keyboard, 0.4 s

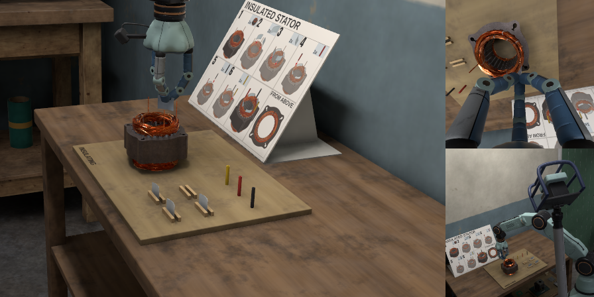R -87 407 1294, 0 100 0, 33 0 94, 0, tips 0 -9 146, 6 3 146, -6 3 146. Base. Camera 1349, 2 37 93, 100 -5 0

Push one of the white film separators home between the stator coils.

> a4 f11 s1
